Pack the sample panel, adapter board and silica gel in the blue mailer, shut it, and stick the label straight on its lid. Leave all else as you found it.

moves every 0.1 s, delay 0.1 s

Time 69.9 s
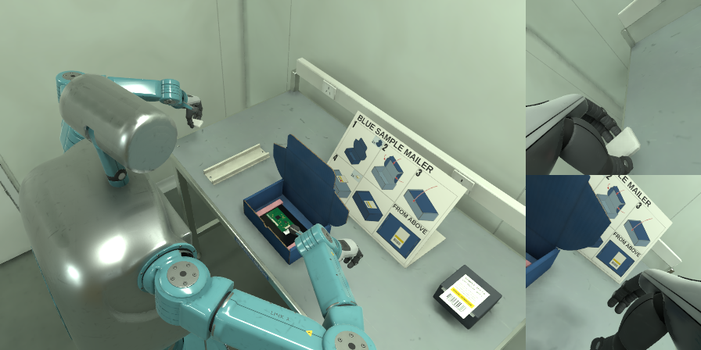C546 R553742392500600500590500545048t515515624i521578626m504579625e536680308 L441744547500600500468500405031t515477624i522431625m504430625e364678503

hold
hold
L508500490500503500500
L518500479500506500500
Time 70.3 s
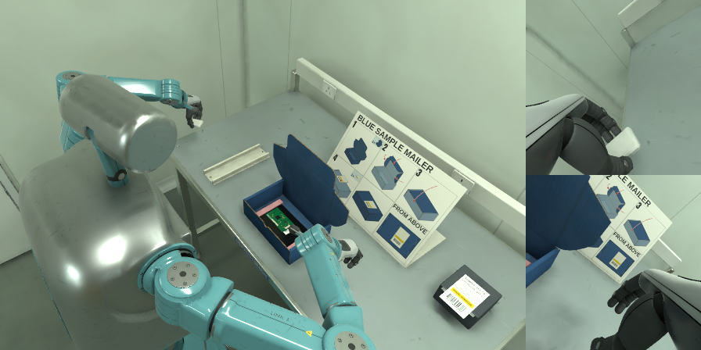C546 R553742392500600500590500545048t515515624i521578626m504579625e536680308 L441744547500600500468500405031t515477624i522431625m504430625e364678503

L526500470500509500500
L530501465500511500500
L533501461500512500500
L534500459500513500500
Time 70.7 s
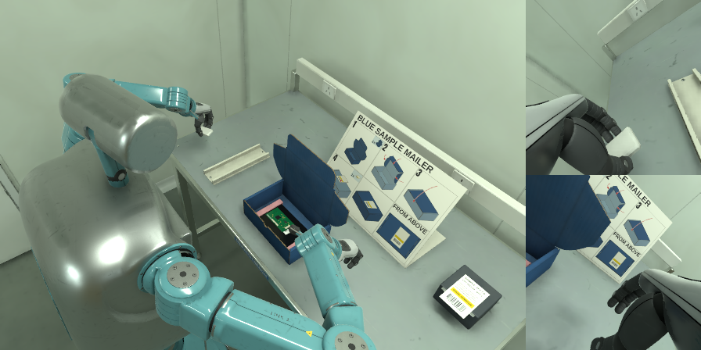C546 R553742392500600500590500545048t515515624i521578626m504579625e536680308 L452744533500600500455500411031t515477624i522431625m504430625e368681504

L535500459500513500500
L535500459500512500500
L535500459500512500500e531511505
L535500459499513500500e532509504
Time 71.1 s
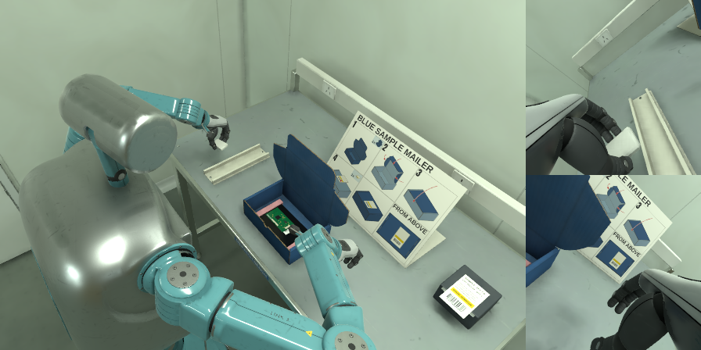C546 R553742392500600500590500545048t515515624i521578626m504579625e536680308 L467744515500600500439500421031t515477624i522431625m504430625e378686507

L534501459499513500500e533509503
L534501459500513500500t502493499
L535500459500512500500
L534501460500510500500
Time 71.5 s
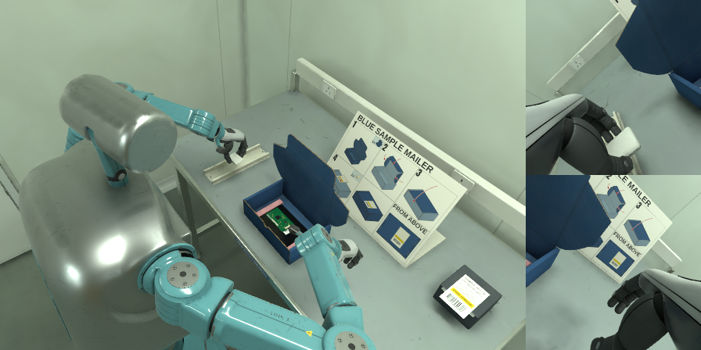C546 R553742392500600500590500545048t515515624i521578626m504579625e536680308 L482744497500600500425500434031t516477624i522431625m504430625e393690508

L533501460500507500500
L533501461500505499500
L533501462500503499500e544508488
L532501462e545506485
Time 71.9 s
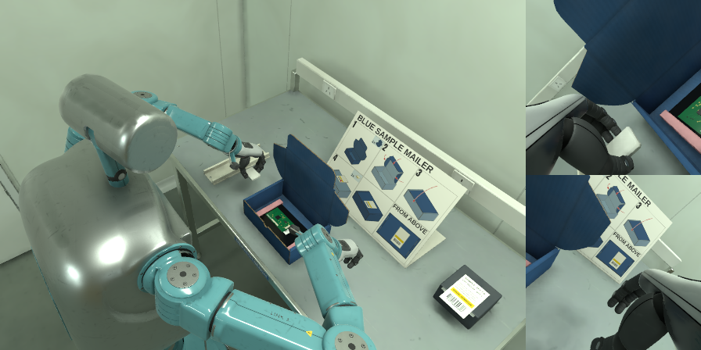C546 R553742392500600500590500545048t515515624i521578626m504579625e536680308 L496744480500600500419500442031t516477624i522431625m504430625e410696504

L532500462
L532501462
L532501463
L531502463
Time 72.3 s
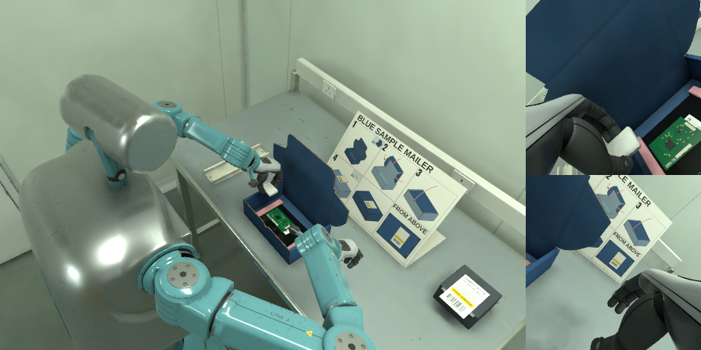C546 R553742392500600500590500545048t515515624i521578626m504579625e536680308 L510745463500600500419500442031t516477624i522431625m504430625e430699496

L531504464e536501471
L530507466e533500471
L527511470
L524516474t500492498i499505499
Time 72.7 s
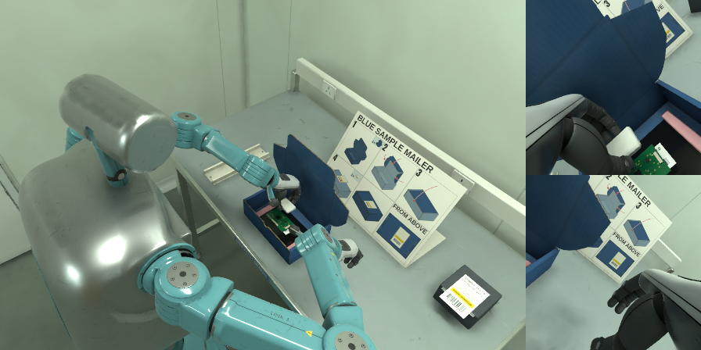C546 R553742392500600500590500545048t515515624i521578626m504579625e536679308 L523747448500600500419500442031t516477624i522431625m504430625e445701484

L519521481
L514525487
L508527493
L503527497
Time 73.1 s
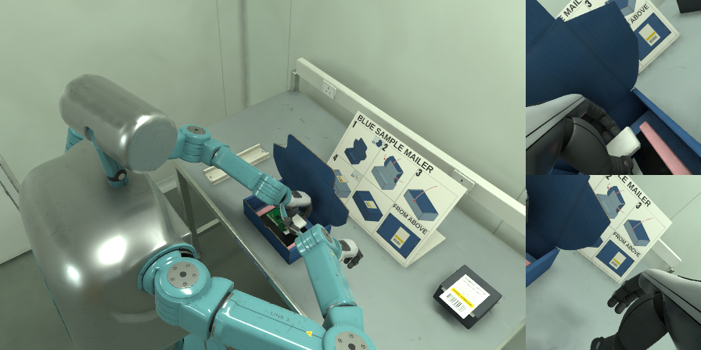C546 R553742392500600500590500545048t515515624i521578626m504579625e536680308 L530757441500600500419500442031t516476624i521431625m504430625e452704473

L501524499
L500519500
L500513500t499493499e500502498
L500509500
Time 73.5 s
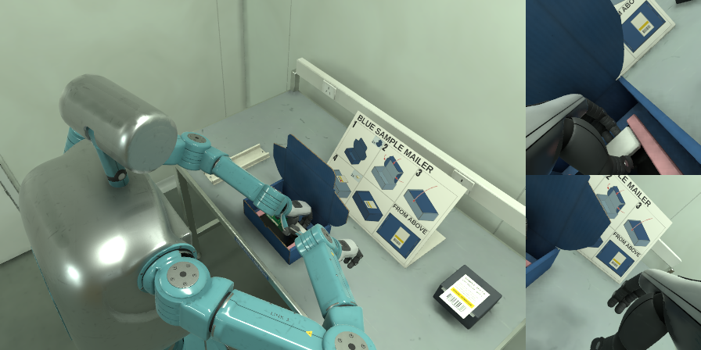C546 R553742392500600500590500545048t515515624i521578626m504579625e536680308 L531766440500600500419500442031t516476624i521431625m504430625e452709469

L500504500
L499502500
hold
hold
Rt500502500i500497500m500497500 Lt501495499i500503499
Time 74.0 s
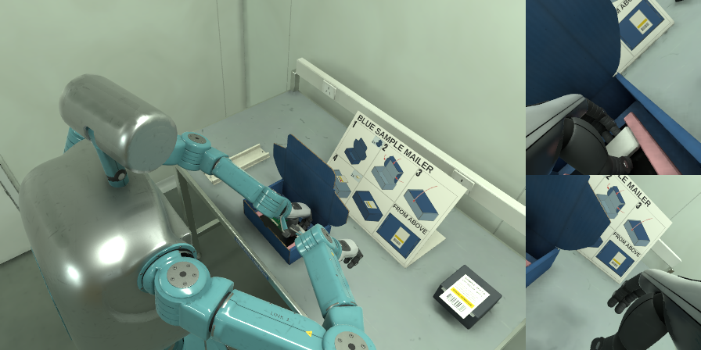C546 R553742392500600500590500545048t515515624i521578626m504579625e536680308 L531768440501600500419500442031t515477624i521431625m504430625e451709469

Rt500508500i500491500m500491500 Lt500498500i500501500m500501500
Rt500511500i500488500m500488500 Lt500501500i500499500m500499500
Rt500503500i500497500m500499500 Lt500502500i500499500m500498500
Rt501516496i500489497m500495498 Lt500502500i500498500m500498500
Rt500502500i500498500m500497500 Lt500503500i500498500m500497500
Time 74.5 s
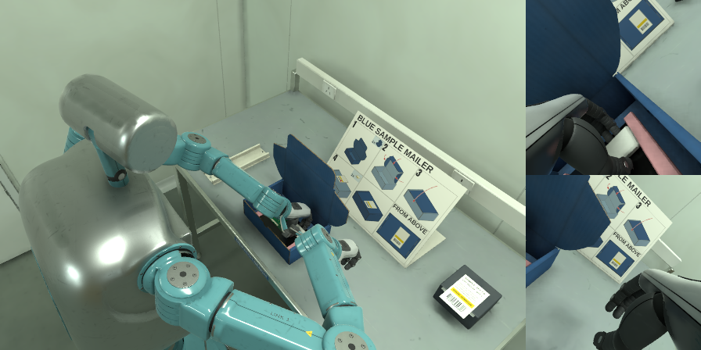C546 R553742392500600500590500545031t515523625i521569626m504569625e536680308 L531768440500600500419500442034t515478624i521429625m504429625e451709469

Rt500503500i500498500 Lt500504500i500495500m500496500
Rt500505499i500496499m500498500
Rt502522493i499485495m500493497
Rt500501500i500499500m500499500 Lm500499500
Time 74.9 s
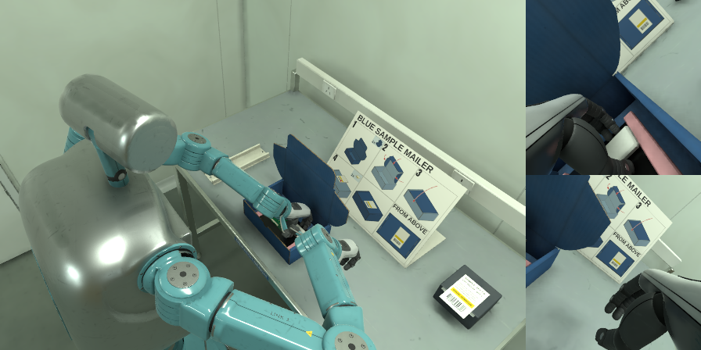C546 R553742392500600500590500545022t515529624i521565625m504567625e536680308 L531768440500600500419500442042t515482624i521425625m504425625e451709469

Rt499492502i500506502m500501501 L500499500
L500494500
L500487499
L498478499
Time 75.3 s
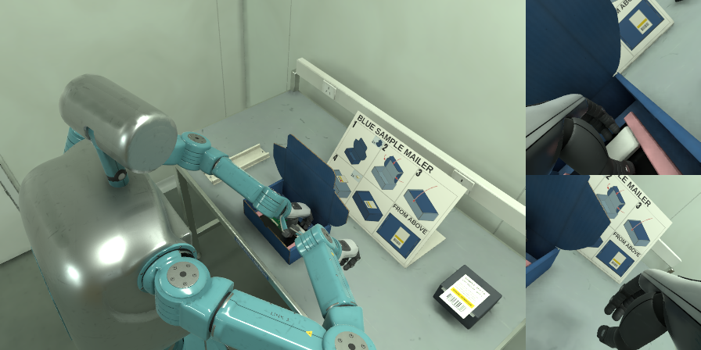C546 R553742392500600500590500545020t515530624i521565625m504566625e536680308 L531767440500600500419500442043t515482624i521424625m504424625e451709470

L497471499
L494465501
L491462503499500499500
L486462510498500497500e490485523
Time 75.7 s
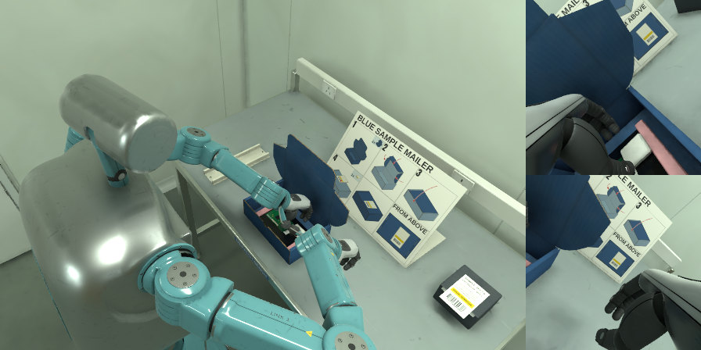C546 R553742392500600500590500545024t515527624i521566625m504566625e536680308 L529755440501600500419500442044t515482624i521424625m504424625e452705473

L481465518497500496500e482487530
L476468526495501494500e471491536
R500499501501500501500 L472471532494501493500e462493539
R500496502504499502500 L470471535494500493500
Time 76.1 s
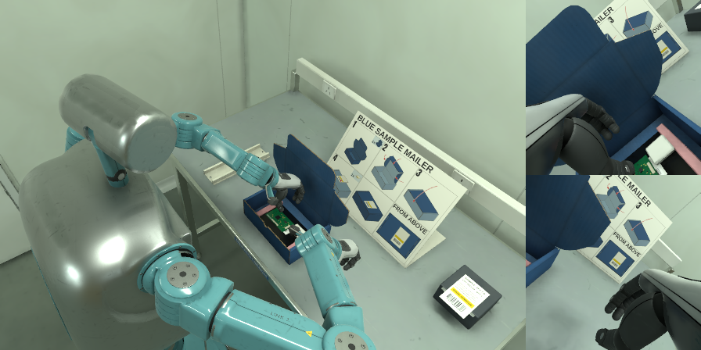C546 R553742392500600500590500545024t515527624i521566625m504566625e536680308 L522740447508600495418503442044t515482624i521424625m504424625e444700485

R501493504506499504500 L471471534494500492500
R502490505509498506500 L476468529494501491500
R502487507512497507500 L482465523493501491500
R503485508515497509500 L490460514493501490500e472486515
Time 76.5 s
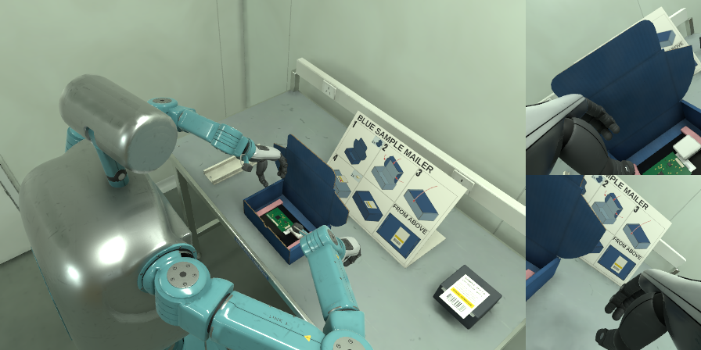C546 R553739394494599509589501546024t515527624i521566625m504566625e535679305 L510726461520597486419509442044t515482624i521424625m504424625e425697499

R503485509516497510500 L498456507493502488500e482486510
R503484509516496509500 L506454501493502487500e491488506
R502485509516496509500 L511457497493502488500
R503484510516497510500 L518463496494502489500
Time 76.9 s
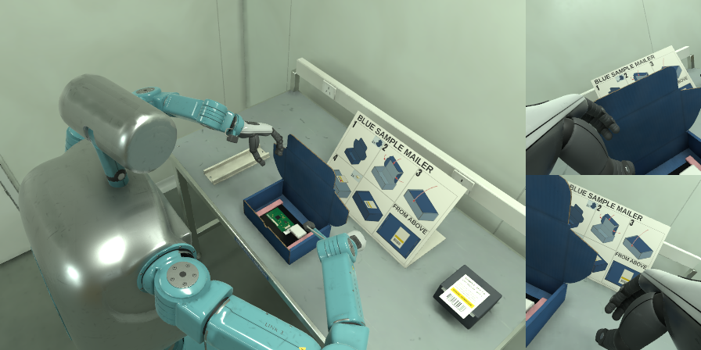C546 R554733398480593530586502551024t515527624i521566625m504566625e532677299 L509708464535590475419516443044t515482624i521424625m504424625e417692504

R503485510516497510500 L524472496495502490500
R504486510515497509500 L528483497496501492500
R506487511515497509500 L530491499497501494500
R510489513513498508500 L528496502498501495500
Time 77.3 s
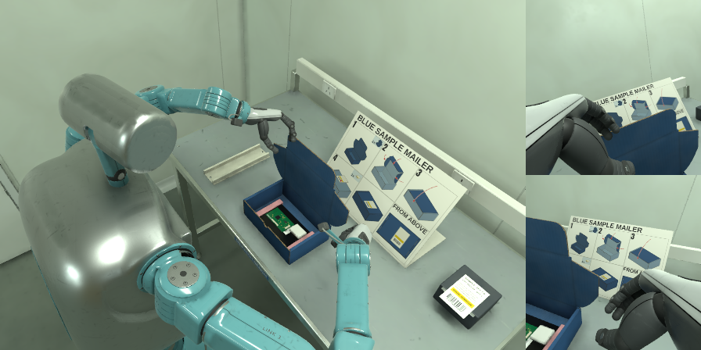C546 R555726403466580549583501556024t515527624i521566625m504566625e530677297 L519695462547582468421523444044t515482624i521424625m504424625e422690503

R514492515512499507500 L523500505
R518495518510499507500 L517504507
R520498519508500506500 L511504506500500499500
R518499519507500505500 L506503504
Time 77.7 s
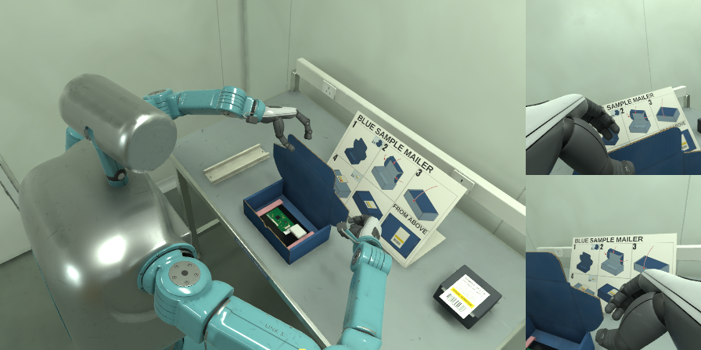C546 R560721410457566561582500558024t515527624i521566625m504566625e532680301 L530694463550580466421525444044t515482624i521424625m504424625e427691500

R513500518506500504500
R507500515504500502500
R503500512502500501500
R501500507
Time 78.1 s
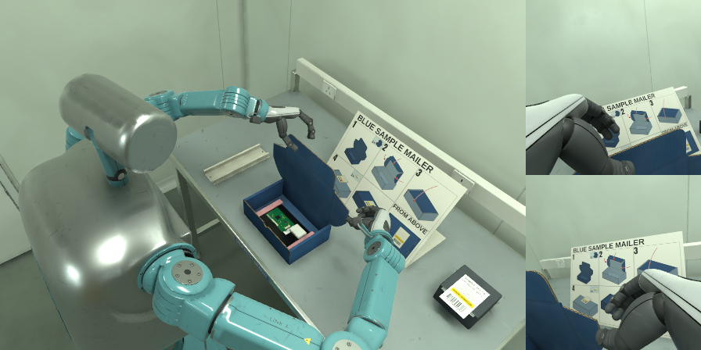C546 R566721418453558566581500558024t515527624i521566625m504566625e535685309 L531695464550579465421526444044t515482624i521424625m504424625e428692500

hold
hold
hold
Lt500495500i500505500m500505500
hold
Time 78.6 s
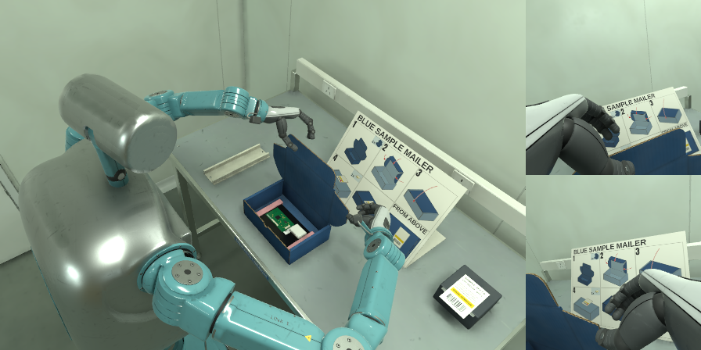C546 R566721420452558566581500558024t515527624i521566625m504566625e536685310 L531695464550579466421526444044t515482624i521424625m504424625e428692500

L502501500t500495500i500505500m500505500
L503503500t500496500i500505500m500505500
L504506498t500496500i500504500m500505500
L505508496t500496500i500503500
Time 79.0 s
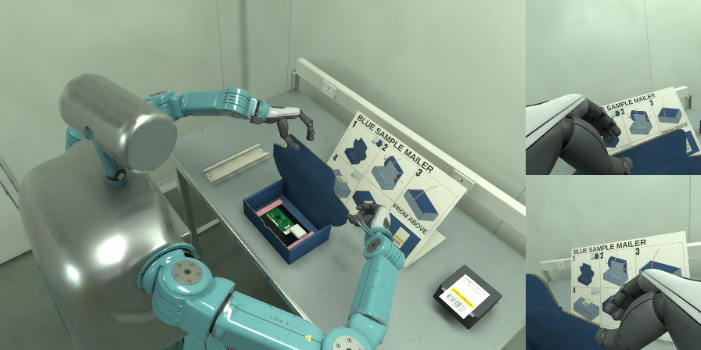C546 R566721420452558566581500558024t515527624i521566625m504566625e536685310 L532696464550579466421526444032t515477624i521430625m504430625e428692500

L507510495i500502500m500501500e504502498
Re501496500 L508512495t500499500i500501500
L508512495t500498500i500502500m500501500
L508512495t500499500i501500500m500501500
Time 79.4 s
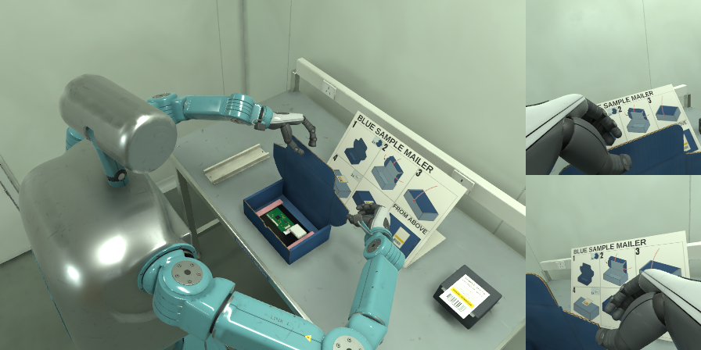C546 R566721420452558566581500558024t515527624i521566625m504566625e536685310 L535700463550579466421526444026t515474624i521433625m504433625e430693498

L507510496i500499500
R500500500 L505508497i500499500
L502505498m500499500
L501502499
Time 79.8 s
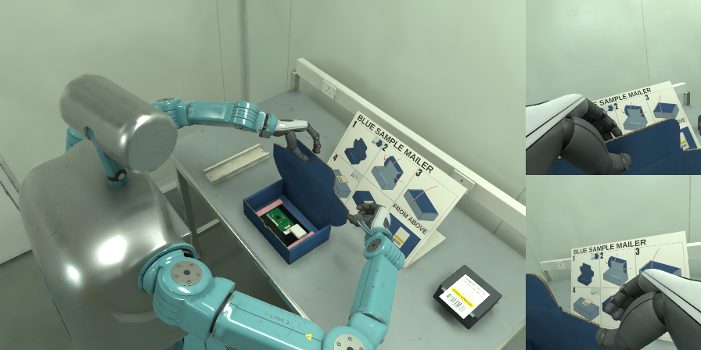C546 R566721420452558566581500558024t515527624i521566625m504566625e536684310 L537704461550579465421526444025t515473624i521433625m504434625e432696496

hold
hold
Lt500497500i500503500m500503500
Lt500495500i500505500m500505500
Lt500495500m500505500
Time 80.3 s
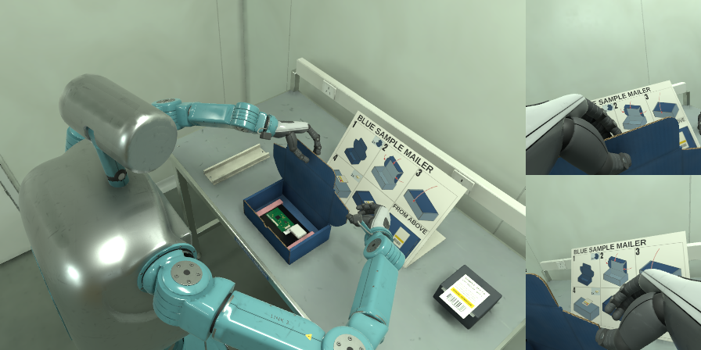C546 R566721420452558566581500558024t515527624i521566625m504566625e536684310 L538705460550579466421526444022t515472624i521434625m504434625e432696496

Lt500496500i500505500m500505500
Lt500496500i500505500m500505500
Lt500496500i500505500m500505500
Lt500496500i500505500m500505500
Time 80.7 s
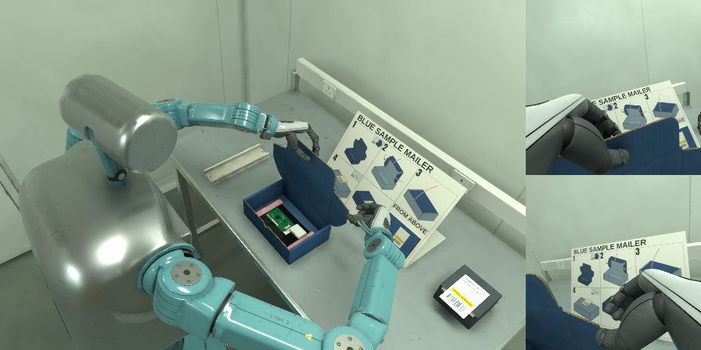C546 R566721420452558566581500558024t515527624i521566625m504566625e536684310 L538705460550579466421526444011t515466624i521441625m504441625e432696496

Lt500495500i500505500m500505500
Lt500495500i500505500m500505500
Lt500495500i500506500m500505500
Lt500495498i500504498m500501499
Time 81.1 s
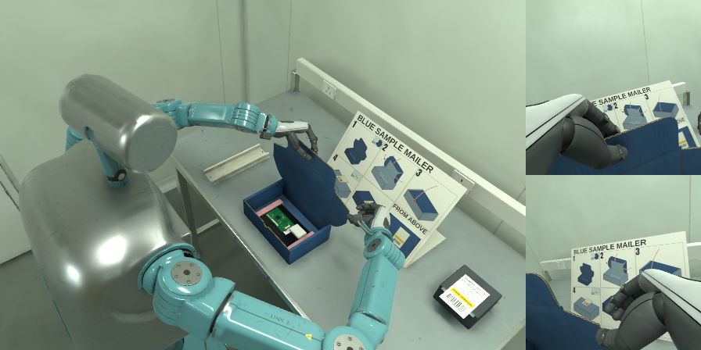C546 R566721420452558566581500558024t515527624i521566625m504566625e536684310 L538705460550579466421526444001t515462625i521445626m504447626e432696496

Lt501485494i499511495m500504497
Lt503475488i498516491m501506495
Lt503473487i498518491m501507496
L499499500501500499500i499519491m501508496
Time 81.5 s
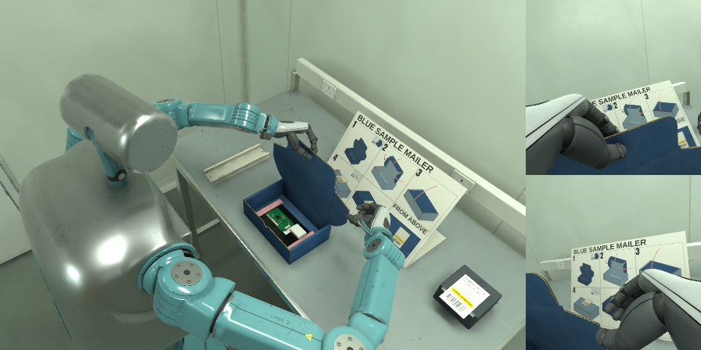C546 R566721420452558566581500558024t515527624i521566625m504566625e536684310 L538705460550579466421526444000t515459624i519447625m504448624e432696496

L497501498504500495500
L495503496507500491500
L493504495509501487500
L493506495510501486500
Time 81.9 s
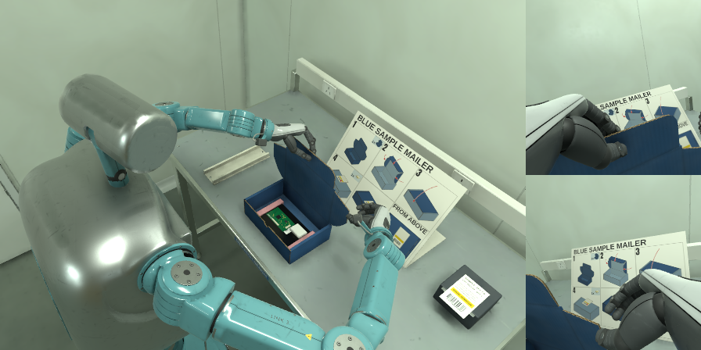C546 R566721420452558566581500558024t515527624i521566625m504566625e536684310 L536705460558576471424537446000t517459624i522446625m505448624e430699496

L493506494511500485500
L493507494511500485500
L493508494511500485500
L493509494511500485500e484525490
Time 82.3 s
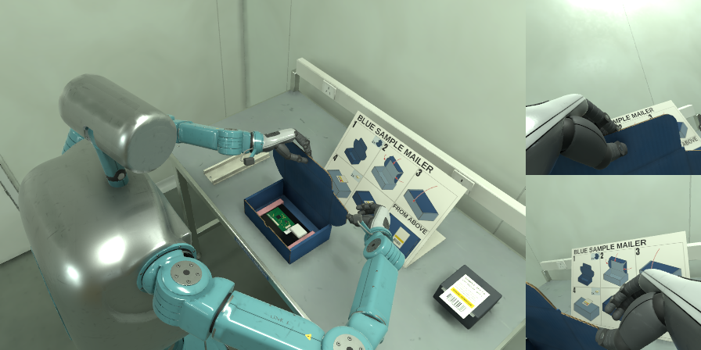C546 R566721420452558566581500558024t515527624i521566625m504566625e536684310 L534706458574565482435561454000t517458623i523445626m505448624e424709494

L494510495511500485500t500476489i497521490m500507497
L495511495511500485500
L495513496511500485500
L495515496510500486500t500477489i498523489
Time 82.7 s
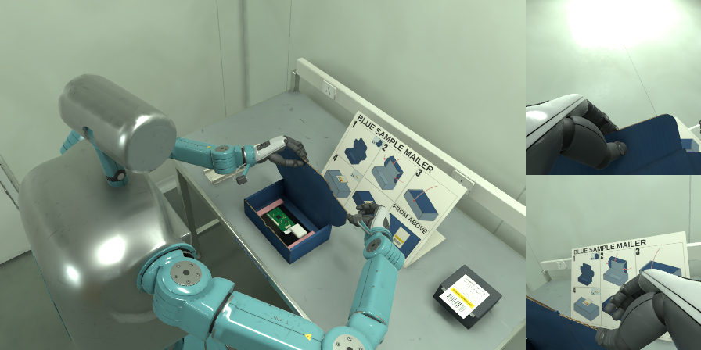C546 R566721420452558566581500558024t515527624i521566625m504566625e536684310 L531707456587549491451580465000t517458623i521444626m505448625e417719489

L495517496509500489500
L495520496507500492500e486521480
L496521496
L498519497501500499500t500479490m500510495
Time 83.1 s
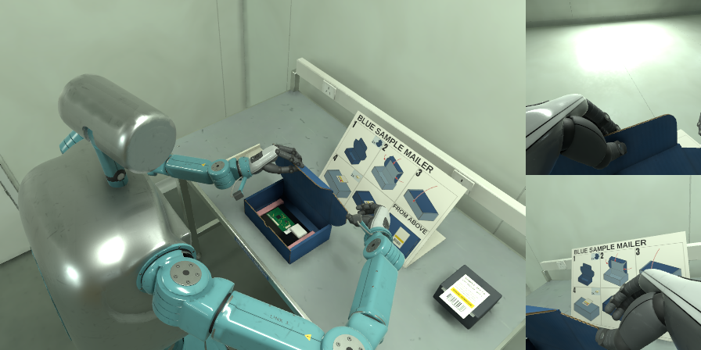C546 R566721420452558566581500558024t515527624i521566625m504566625e536684310 L528711454594535495465590475000t517457623i523445626m505446625e410730481

L500513499i497521490
hold
L502507501t502476489i497518491
hold
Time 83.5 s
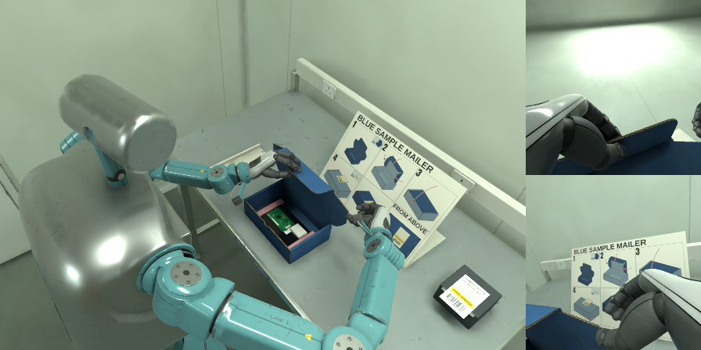C546 R566721420452558566581500558024t515527624i521566625m504566625e536684310 L527714453594534496466591476000t515459624i520448625m505446625e408732478

hold
hold
Lt502476489i496516492m500510495
L501506500t501488496i497507497m500505498
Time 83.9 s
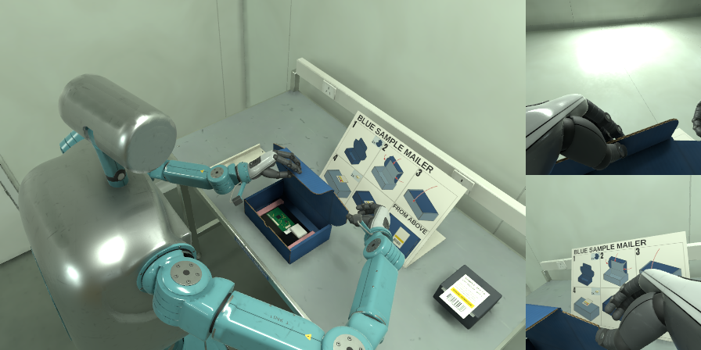C546 R566721420452558566581500558024t515527624i521566625m504566625e536684310 L527714453594534496466591476000t516460624i524448625m505446625e408732478

L500507500t500501500i501500500m500501500
L499508500i504500500m500499500
L499508499t501502500i502499500m500499500
L499508498t500502500i501499500m500499500
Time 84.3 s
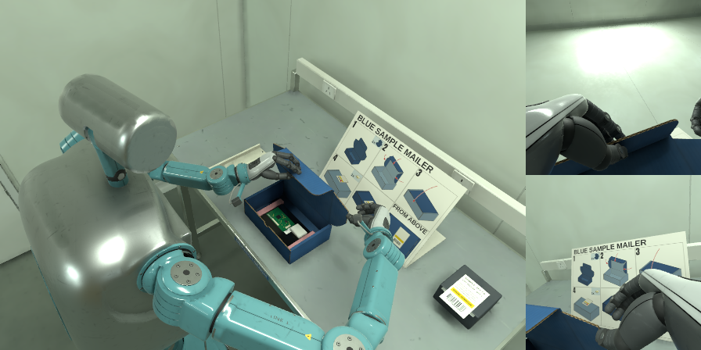C546 R566721420452558566581500558024t515527624i521566625m504566625e536684310 L527715453594534496466591476002t515461624i524446625m505444626e408733477

L498508498t500503499i500498499m500498499
L498509498t500509500i500490499m500492499
L499511498t500509500i498487499m499490499
L500514499t500508501i498488499m499492499
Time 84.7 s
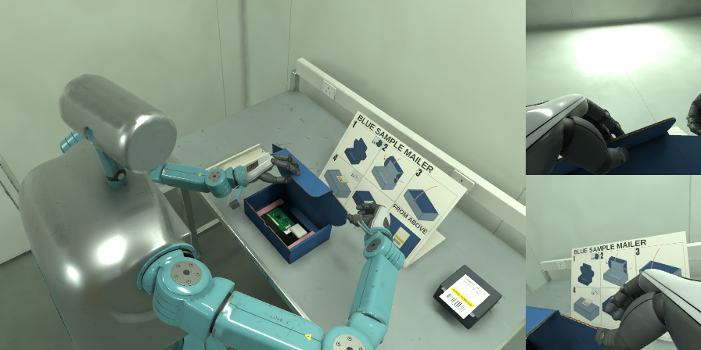C546 R566721420452558566581500558024t515527624i521566625m504566625e536684310 L525717452594534496466591476014t515467624i524439625m505436625e406734476

L501517500i496492499m499496499
L502519501i496497499
L504519502i497500500m499505499e500502496
L504514502i499503501m499509499
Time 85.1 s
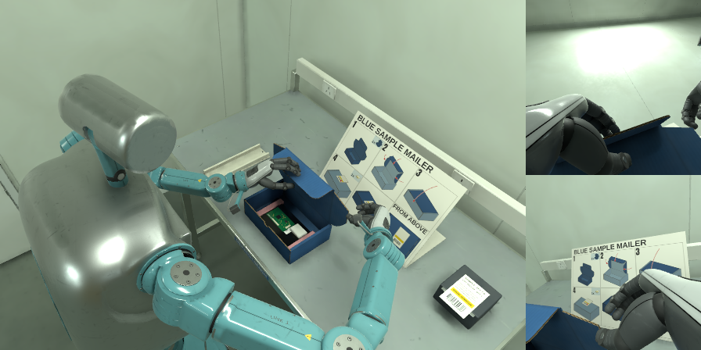C546 R566721420452558566581500558024t515527624i521566625m504566625e536684310 L525722452594534496466591476032t515473624i520428624m504423625e405736474

Li501505501m500512499
L500498500m500514498
L499490499m500515498
L501483500m500514497
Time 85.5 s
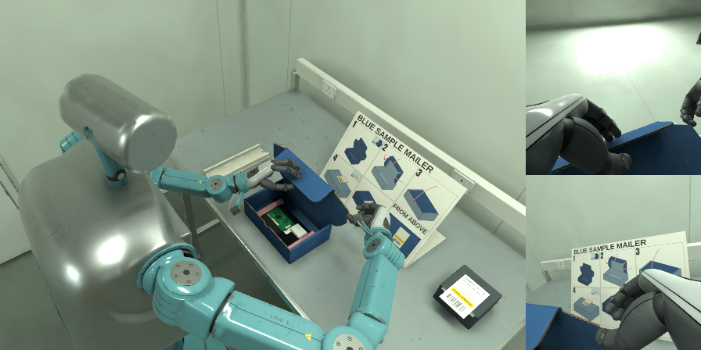C546 R566721420452558566581500558024t515527624i521566625m504566625e536684310 L525722452594534496466591476027t515473625i520433625m504429626e405736474

L502480503m501511497
L500479506498500502500m501508498
L494479508497501503500
L482481510494502505500m500501500
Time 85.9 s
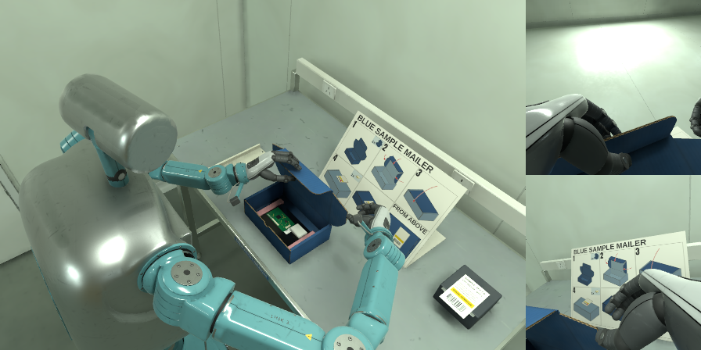C546 R566721420452558566581500558024t515527624i521566625m504566625e536684310 L525714453593536495464590475021t515473625i521433625m504440624e407733478

L471484512491503507500m500496501e478474533
L465486513490505509500m500493502
L465488514490505509500
L467490517489504509500m500496501
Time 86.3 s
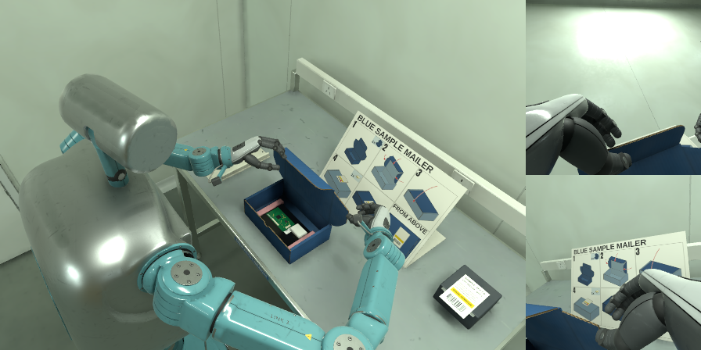C546 R566721420452558566581500558024t515527624i521566625m504566625e536684310 L513707458588545485453581466023t515473625i521433625m504436625e398722491

L472493522488504510500
L479499529487504511500
L485503536487504512500
L488505540486503513500
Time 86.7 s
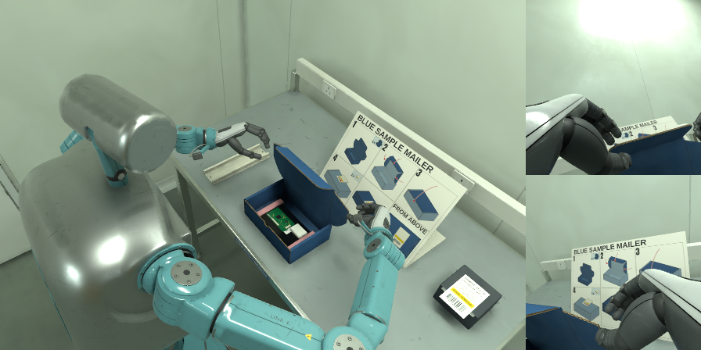C546 R566721420452558567581500558024t515527624i521566625m504566625e536684310 L502706468579554471439566456024t515473625i521433625m504434625e384707500

L489506541486503512500
L491506538487503511500
L492506535487502511500
L496505528489501509500
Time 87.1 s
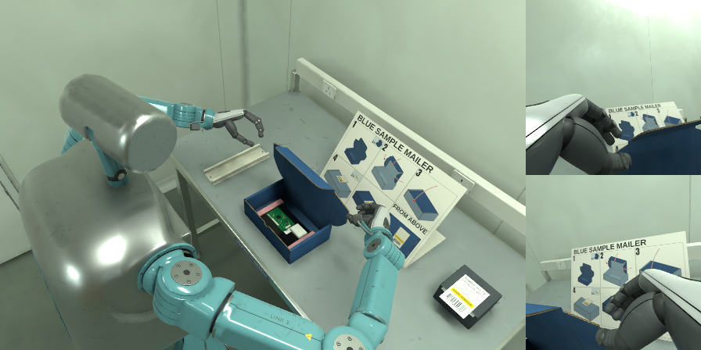C546 R566721420452558566581500558024t515527624i521566625m504566625e536684310 L497709484567560456427544448024t515473625i521433625m504434625e376690505

L500504518493501506500
L503504511495501505500
L505504510495500505500
L506505507494501505500
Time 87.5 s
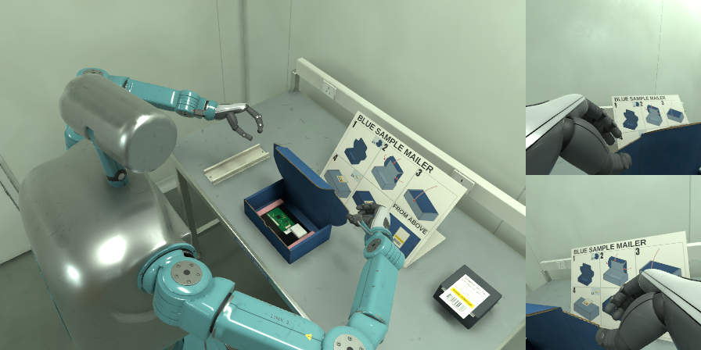C546 R566721420452558566581500558024t515527624i521566625m504566625e536684310 L497711492561560449422532445024t515473625i521433625m504434625e377679508

L505505508494501505500
L507506511494500505500
L509507514494499506500
L511508515494500506500e534464497
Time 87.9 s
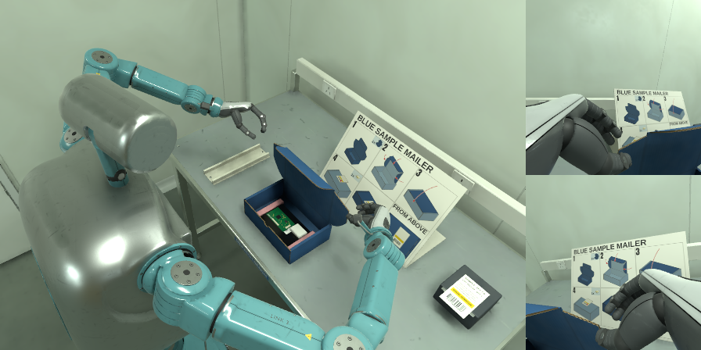C546 R566721420452558566581500558024t515527624i521566625m504566625e536684310 L500713495556559443420521444024t515473625i521433625m504434625e386664509

L511509515494500507500e531478497
L514512513492500508500e530492498
L517514512491500508500e532501499
L516514505493500506500e524505499
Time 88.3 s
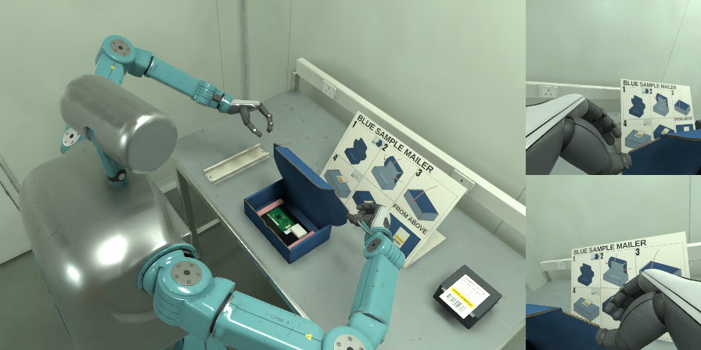C546 R566721420452558566581500558024t515527624i521566625m504566625e536684310 L505717501550558436418507443024t515473625i521433625m504434625e400654508

L512510497496500503500e512509501
L506507496e504509502
L502502499
hold
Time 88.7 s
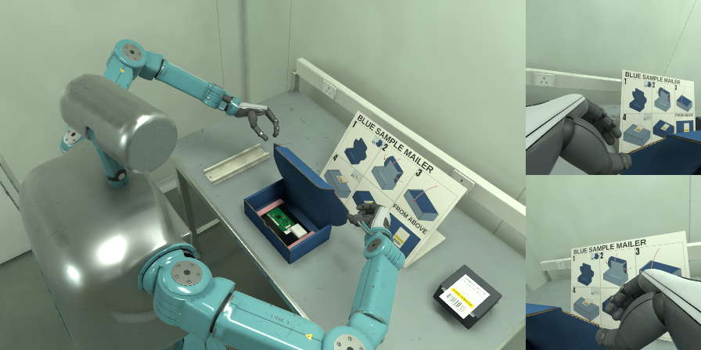C546 R566721420452558566581500558024t515527624i521566625m504566625e536684310 L510721501547557433418500443024t515473625i521433625m504434625e407657508

hold
R498502502 L501502497
R496505505 L503505494
R494507508 L505508491500499501500e499512502
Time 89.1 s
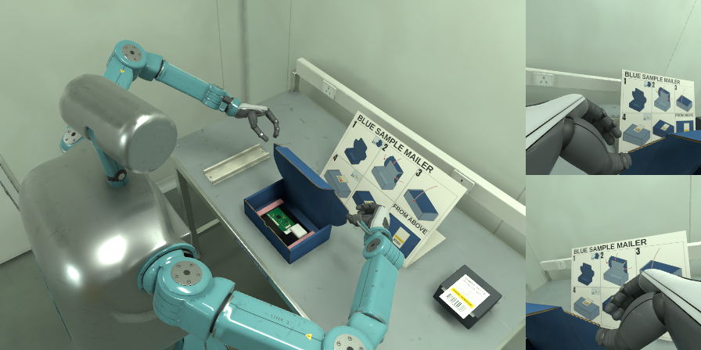C546 R566721420452558566581500558024t515527624i521566625m504566625e536684310 L510721500547557433418500443024t515473625i521433625m504434625e407658508

R493509510 L506509489e500513502
R492510511 L507509489
R492510511 L508509488
R493509510 L508509489
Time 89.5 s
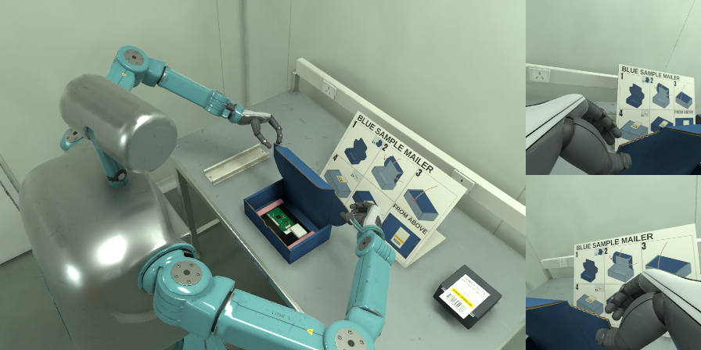C546 R562725425452558566581500558024t515527624i521566625m504566625e537685313 L513725495547558433419500442024t515473625i521433625m504434625e408662509

R494507508 L506507492
R496504505 L503504495
hold
hold
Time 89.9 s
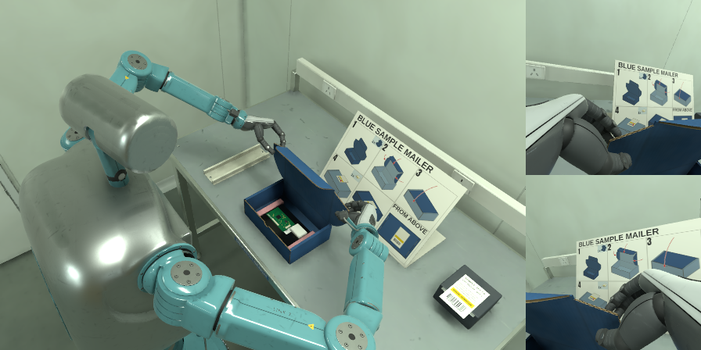C546 R560728428452558566581500558024t515527624i521566625m504566625e537686316 L515728492547558433419500442024t515473625i521433625m504434625e409666509

hold
Rt500505500i500495500m500495500 Lt500494500i501504500m500505500
hold
Ri500495500m500495500 Li500504500m500505500
Rt500504500i500495500m500495500 Lt500495500i500504500m500506500
